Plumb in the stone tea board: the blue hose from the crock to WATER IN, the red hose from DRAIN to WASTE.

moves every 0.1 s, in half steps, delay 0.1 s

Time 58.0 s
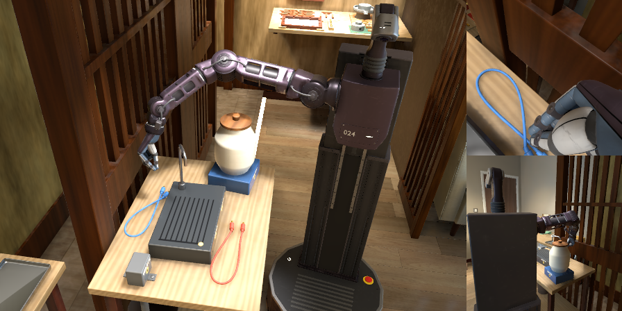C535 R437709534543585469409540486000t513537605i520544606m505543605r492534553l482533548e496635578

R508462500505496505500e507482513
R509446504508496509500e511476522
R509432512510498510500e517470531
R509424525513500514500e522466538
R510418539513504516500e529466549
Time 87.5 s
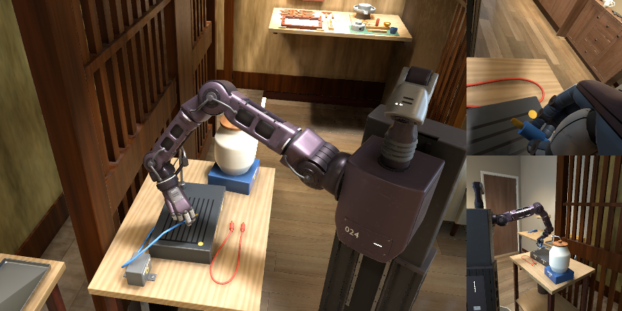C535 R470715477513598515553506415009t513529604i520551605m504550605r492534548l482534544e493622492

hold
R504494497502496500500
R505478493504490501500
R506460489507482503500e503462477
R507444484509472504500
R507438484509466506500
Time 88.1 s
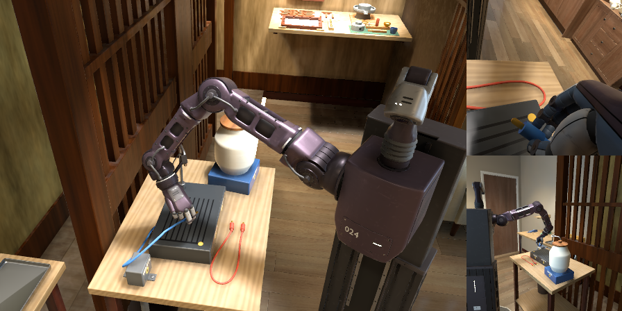C535 R471708476510597521562510422009t513529604i520551605m504550605r491535547l482535543e494615488

R509436486509464506500
R511438492509464504500
R513442493509464504500
R514446497509462504500
R514450499507462505500
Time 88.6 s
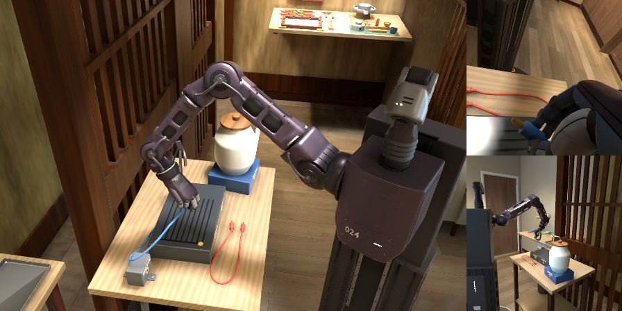C535 R473694474497596529583519447009t513529604i520551605m504550605r491535547l482535543e499602480

R515454503507462503500
R518458506507464503500
R520460508507462503500
R520464510507462503500
R521468512507462503500t500513495i499492497m501493496r500501500e531474504
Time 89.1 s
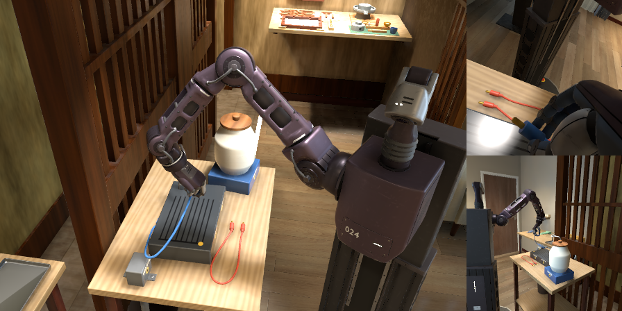C535 R477683476484593532595524478009t513529604i520551605m504550605r491535547l482535543e507592477

R519474514505464503500e530482518
R518478517504468501500e529486520
R515484515502476502500e522490518
R512490510502484500500m499494498e515496515
R507494503502492500500e506500509
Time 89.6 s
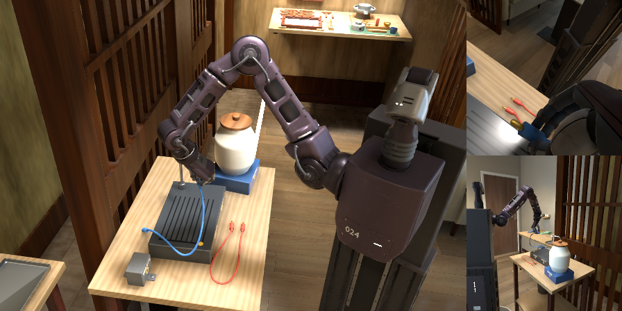C535 R480678480475592529597526501009t512528604i520550605m506550605r491536547l482535543e513588481

hold
hold
R502500498500500500500
hold
hold
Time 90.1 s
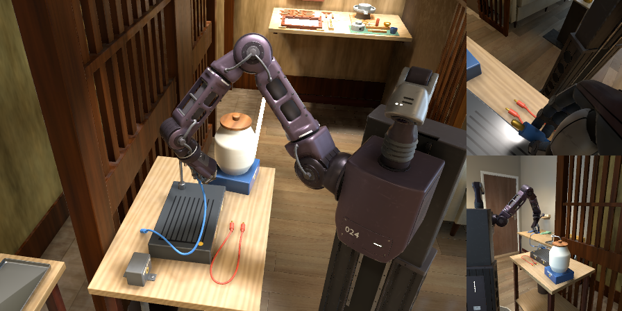C535 R480678480475592529597525504009t512529604i520550605m505550605r491536547l482535543e514588481

Rt502513496m500493496
hold
hold
hold
hold
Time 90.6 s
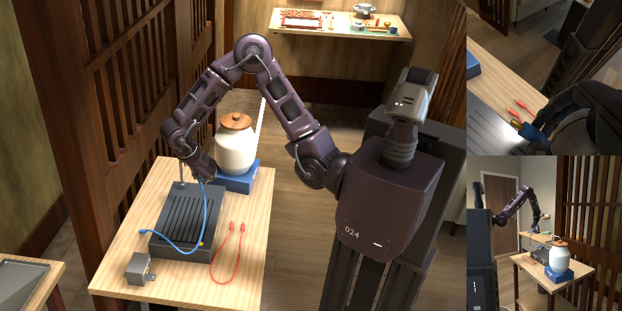C535 R480678480475592529597525504009t513528604i520550605m506550605r491536547l482535543e514588481

R514508518498490498500
R528520537497480496500
R542532553495470497500e524512554
R547540560493466495500t502516494i498492497m499493497e528518564
R550546561492462493500t502519493i498491497m499492496e530522563
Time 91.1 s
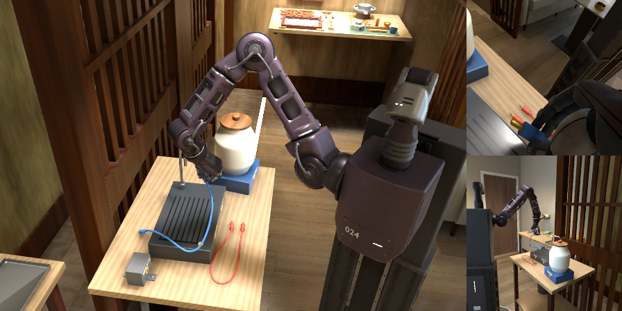C535 R486683488472593523595524518009t513528604i520550605m506550605r491536547l482535543e518590490

R549548559492462493500t502521492i498490497m499491496e529526559
R548550551493460495500e525524550
R545550548493460495500t502520492i498489496e516518536
R544552544494460493500t502519492m500490495e505516523
R541554540494462493500e498518519
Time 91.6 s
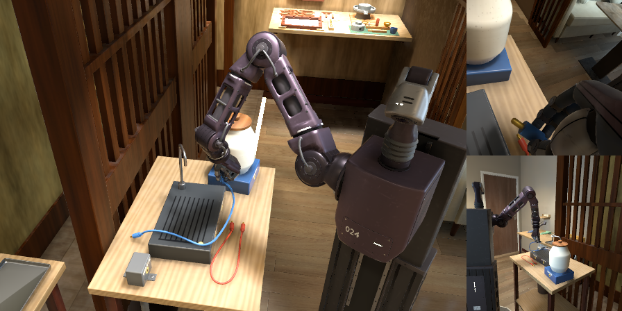C535 R497696502472596507585522547008t513529604i520551605m505550605r491536547l482535543e523595501

R538556535494462493500e494522518
R537556531494462493500
R536556525495462495500
R536558523493460495500
R534560517492460493500
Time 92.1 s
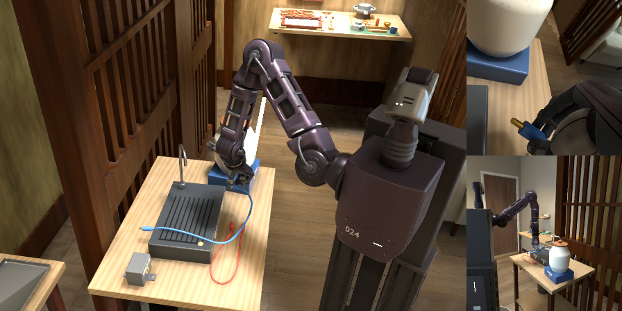C535 R508712510478597491564522574008t513529604i519550605m506549605r491536547l482535543e521602506

R533562513492460493500
R531564510495462495500
R528564506495462495500
R525564503495462495500
R522560499495464495500
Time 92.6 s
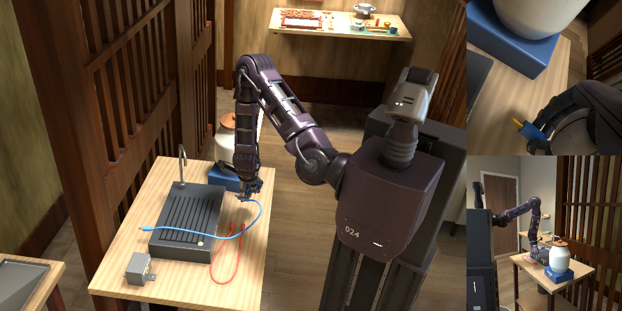C535 R515727513487597480540524589008t514529604i519551605m505549604r491536547l482535543e516616512

R518548498495472495500t500519492m499492496
R514534497497480496500
R507518496498488498500t499516494i499490496m500494497
Rt498513495i499492497m500495498
hold
